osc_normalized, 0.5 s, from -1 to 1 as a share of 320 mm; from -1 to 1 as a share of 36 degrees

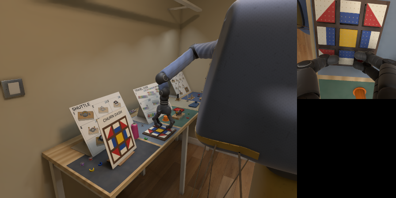R 496 -325 21, 0 1 -100, 100 -7 0, 38, tips 0 -31 159, 15 29 160, -15 29 161. Base. Camera 39 738 579, 46 -84 -29, -88 -48 0

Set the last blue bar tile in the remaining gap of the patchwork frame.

[0.002, 0.037, 0.213, 0.000, 0.000, 0.000, 0.01, 0.000, -0.058, 0.051, 0.000, 0.061, 0.054, 0.000, 0.065, 0.052, 0.000, 0.000, 0.000]
